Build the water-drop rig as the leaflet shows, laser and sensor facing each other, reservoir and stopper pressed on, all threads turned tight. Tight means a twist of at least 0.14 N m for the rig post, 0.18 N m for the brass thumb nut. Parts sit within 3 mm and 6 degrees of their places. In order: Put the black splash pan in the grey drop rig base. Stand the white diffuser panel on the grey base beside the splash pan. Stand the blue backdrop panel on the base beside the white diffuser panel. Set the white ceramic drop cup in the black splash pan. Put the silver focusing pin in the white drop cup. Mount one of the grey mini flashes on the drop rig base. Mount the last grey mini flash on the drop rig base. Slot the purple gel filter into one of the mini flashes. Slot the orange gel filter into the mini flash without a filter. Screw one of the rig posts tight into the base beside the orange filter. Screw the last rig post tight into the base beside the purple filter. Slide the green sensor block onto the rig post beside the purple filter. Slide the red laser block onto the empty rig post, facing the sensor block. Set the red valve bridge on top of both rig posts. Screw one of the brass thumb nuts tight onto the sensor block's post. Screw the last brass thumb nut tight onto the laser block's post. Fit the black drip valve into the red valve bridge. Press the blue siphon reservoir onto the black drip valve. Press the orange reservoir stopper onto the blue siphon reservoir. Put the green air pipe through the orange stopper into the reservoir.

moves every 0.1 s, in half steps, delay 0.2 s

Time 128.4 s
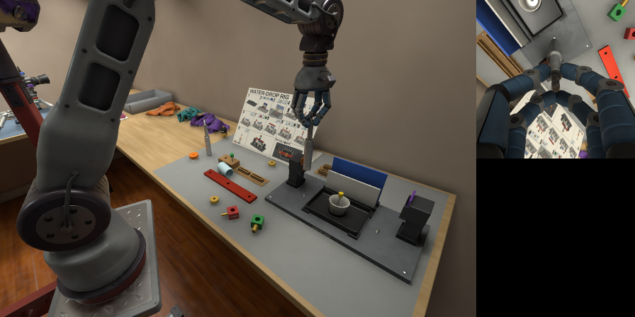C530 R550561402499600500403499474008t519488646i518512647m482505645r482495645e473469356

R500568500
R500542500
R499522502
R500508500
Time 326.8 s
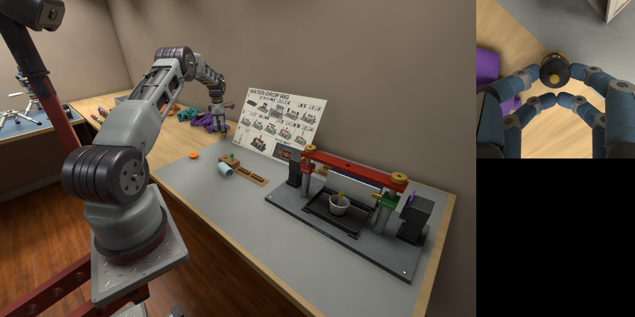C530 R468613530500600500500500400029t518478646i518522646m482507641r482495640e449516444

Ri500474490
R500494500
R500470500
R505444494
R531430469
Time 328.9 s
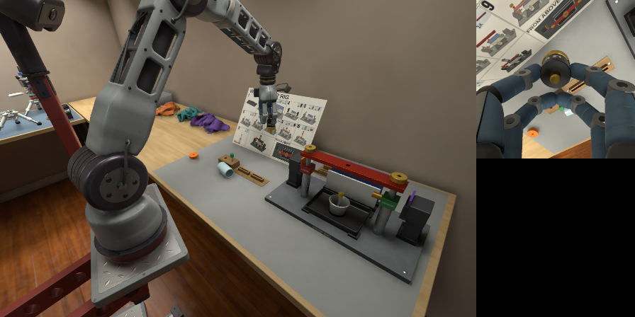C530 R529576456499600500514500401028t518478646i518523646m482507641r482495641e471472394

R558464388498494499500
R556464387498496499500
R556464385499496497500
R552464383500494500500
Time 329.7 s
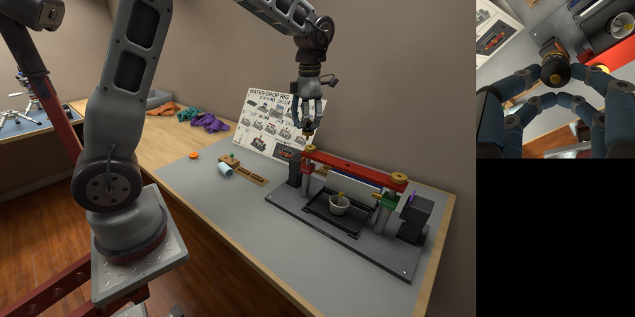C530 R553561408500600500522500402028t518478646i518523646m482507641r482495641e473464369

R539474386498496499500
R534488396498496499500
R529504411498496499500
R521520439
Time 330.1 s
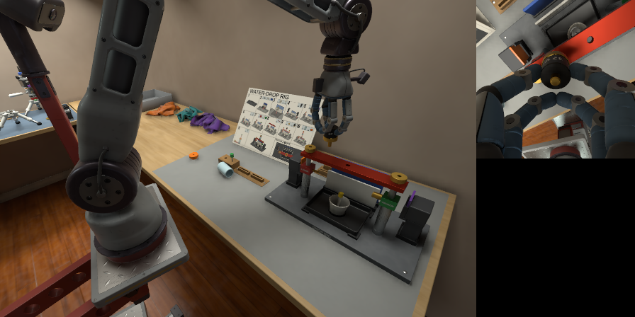C530 R561556384500600500525500403027t518479646i518522646m482507641r482495641e474463360

R513528464500498500500
R505524485
R501516494
R500508500498500499500
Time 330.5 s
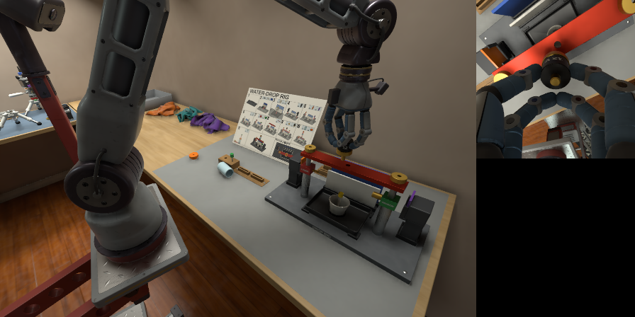C530 R564561375500600500527500404027t518479646i518522646m482507641r482495641e477464358

hold
R499500502
hold
hold
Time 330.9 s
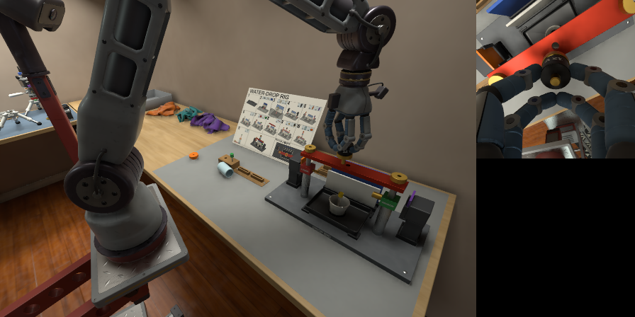C530 R564562375500600500527500404027t518479646i518522646m482507641r482495641e477464358

R504500500
R508502502
R512504504
R512502504
R510502503
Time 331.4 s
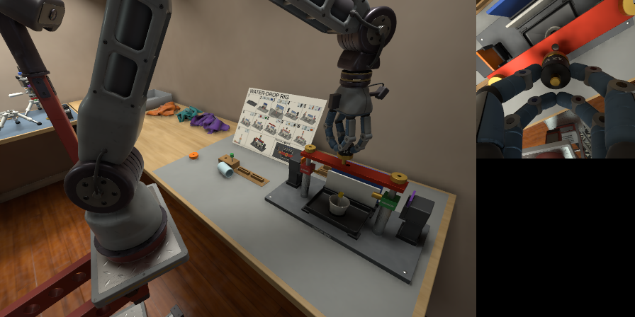C530 R565563375500600500527500404027t518479646i518522646m482507641r482495641e478465358

R510502503500502500500
R510502503
R508504502
R504508502
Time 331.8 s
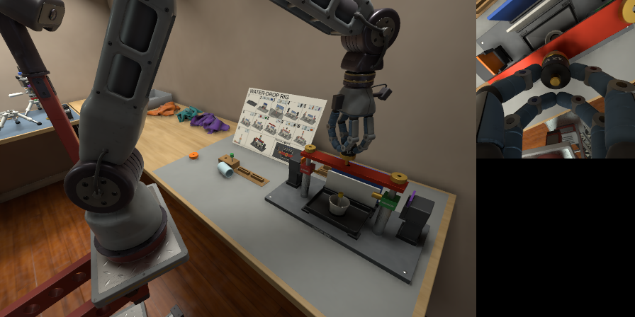C530 R567563376500600500526500403027t518479646i518522646m482507641r482495641e481466359

R502510501
R502510501
R503510499
R504510500
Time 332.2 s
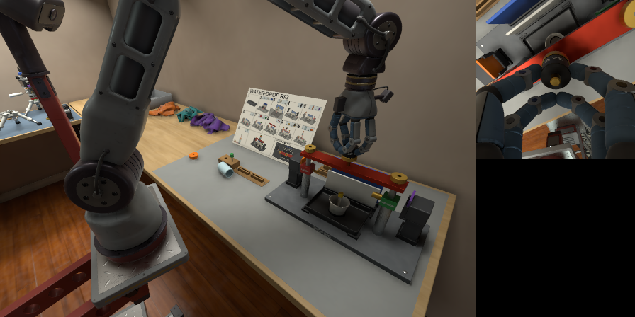C530 R568565376500600500526500403027t518479646i518522646m482507641r482495641e482467359

R504510500
R502510501
R500512500
R500512500
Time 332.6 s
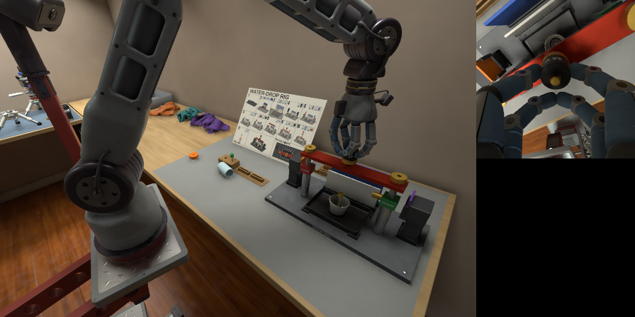C530 R569567376500600500526500403027t518479646i518522646m482507641r482495641e483468359

R500510500
R500506500
hold
hold
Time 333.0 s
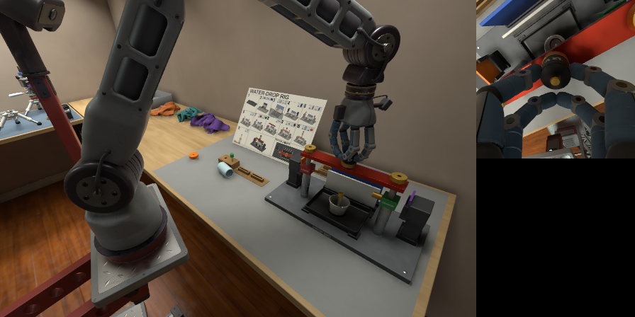C530 R569570376500600500526500403027t518479646i518522646m482507641r482495641e484468359

Rt500516494i500476491
Rt500508498i500488497m500497499r500503499
R500498500t500499500i500499500m500500501r500500501
Ri500501500m500501500r500499500
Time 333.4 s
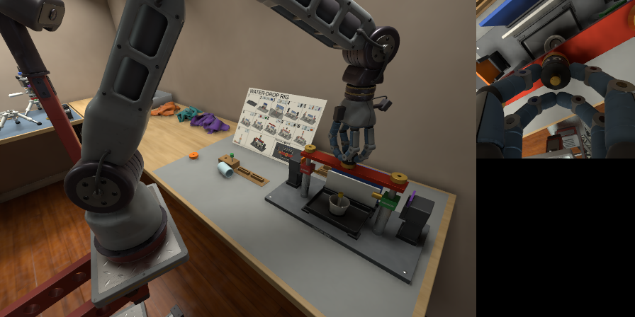C530 R569570376500600500526500403028t518478646i518522646m482507641r482495641e484468359

hold
Rt500500499i500501499m500501499r500499499
Rt500499500m500502500r500498500
Rt500495500i500505500m500507501r500493501
Rt500491500i500508500m500517503r500482503
Ri500508500m500519504r500480504
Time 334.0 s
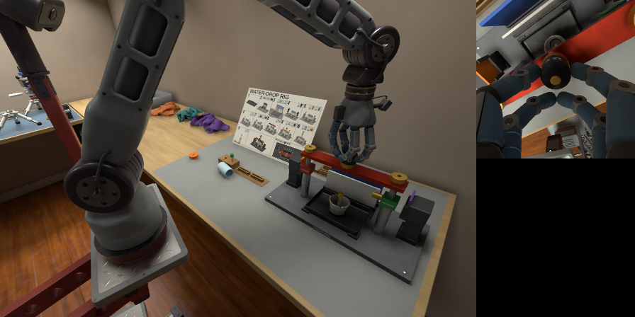C530 R569570376500600500526500403033t518476646i518525646m482509642r482492641e484468359

Rt500496500i500505500m500516503r500483504
Ri500501500m500509502r500490502
R500484500t500501500m500505501r500495501
R500456500
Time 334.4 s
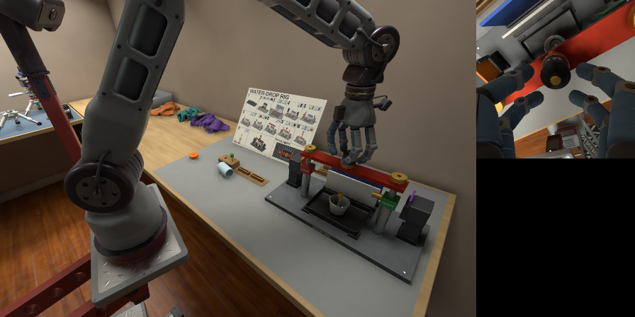C530 R569570376500600500526500403049t518468646i518532646m482528646r482473646e484468359

R483436512500490500500t500497500i500503500m500505500r500494500
R453434530500470500500t500495500i500505500m500506500r500493500
R422458553500452500500t500495500
R402498567500438500500
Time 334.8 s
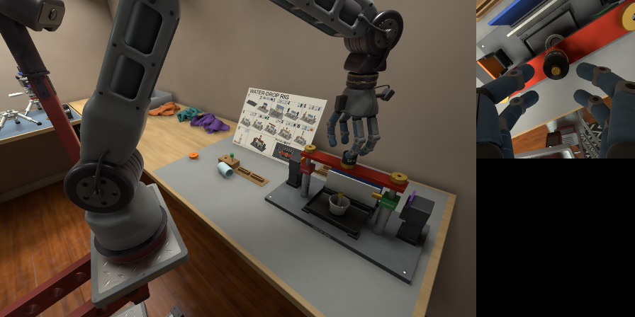C530 R566560378500600500531500405050t518467646i518533646m482532646r482468646e477464359

R394534574499432502500
R394550574499430502500
R394556572500430500500
R394556572502432501500
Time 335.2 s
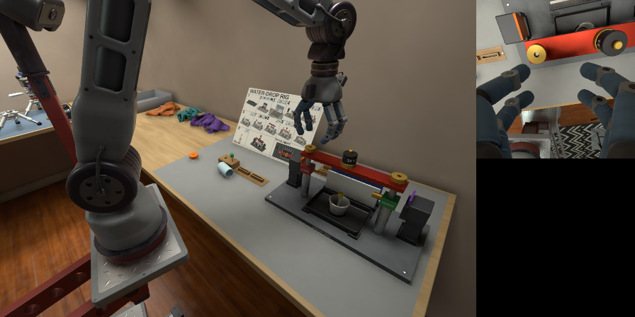C530 R546561392500600499569499428057t518463646i518536646m482536646r482463646e464459362

R397558572501434503500
R397560572499434502500
R397560572500432500500
R396560573502432501500
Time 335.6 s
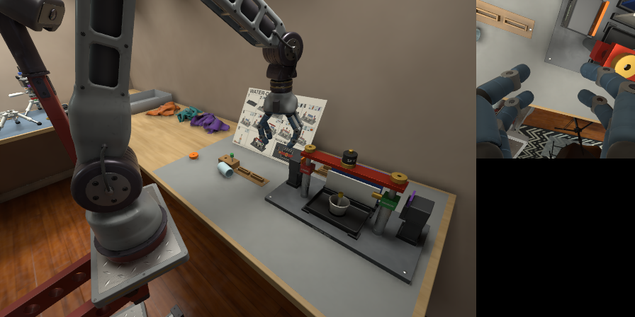C530 R524573407500600499595500470057t518463646i518537646m482536646r482463646e456457367

R397562572502434501500
R400566571502436501500
R407576565502440501500
R414588560499444502500
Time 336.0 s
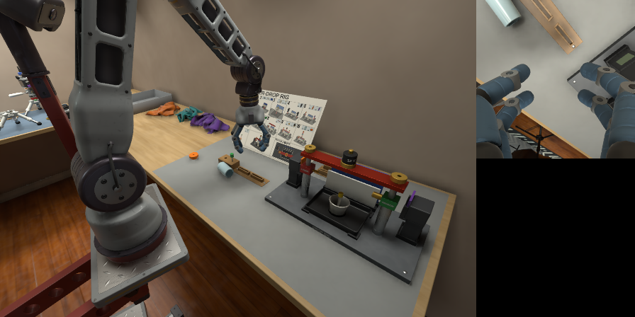C530 R502586422501600500598499519057t518463646i518537646m482536646r482463646e453458375

R435590546499458502500
R462578528502476501500
R485552513502490501500
R496524504502496501500
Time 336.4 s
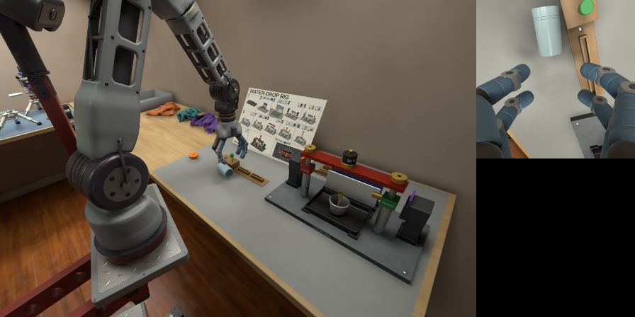C530 R486604433500600499585500552057t518463646i518537646m482536646r482463646e456464389

R500506500
hold
hold
R500522500
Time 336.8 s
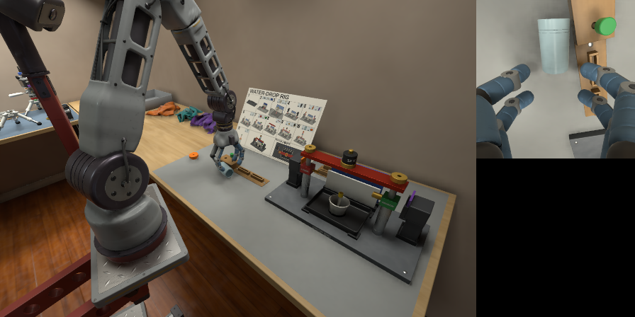C530 R485609434500600500584500555057t518463646i518537646m482536646r482463646e457465392

R500542500
R500552500500498500500
R500546500t500502500i500498500m500498500r500501500
R499532502t500505500i500495500m500495500r500505500
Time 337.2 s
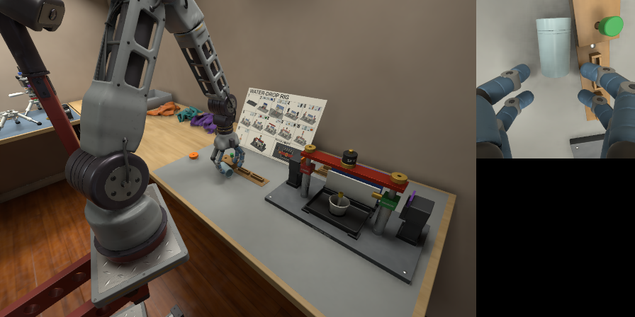C530 R485614434500600500584500555057t518463646i518537646m482536646r482463646e460469396

R499514502t500508500i500492500m500492500r500508500
R500504500t500510500i500489500m500489500r500511500
Rt500511500i500488500m500488500r500511500
Rt500502500i500497500m500497500r500503500
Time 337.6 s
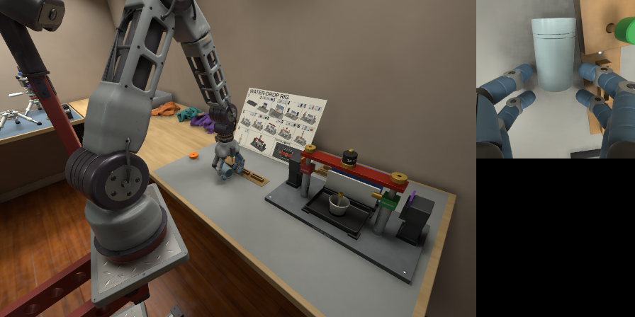C530 R485620434500600500583500555046t518469646i518531646m482531646r482468646e462471400

Rt500505498i500491498m500493498r500507498
Rt500510496i500483494m500488495r500513496
Rt500514495i500480493m500484494r500516494
Rt500513496r500512496
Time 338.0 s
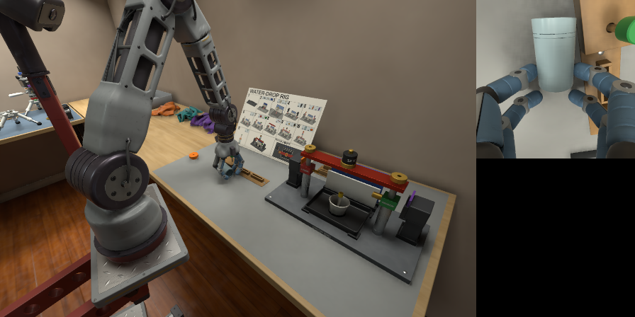C530 R485620434500600500583500555038t518473646i518527647m482522646r482477645e462471400

Rt500516496i500479494m500491498r500508498
Rm500496500
hold
R501500498
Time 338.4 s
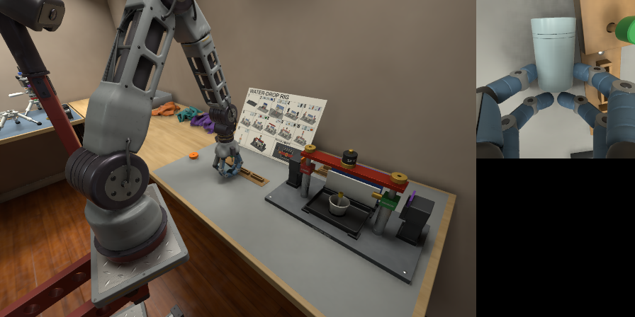C530 R485620434500600500583500555036t518474646i518526646m482508641r482491641e462471400

R508500488
R516498477
R520500470
R519502471
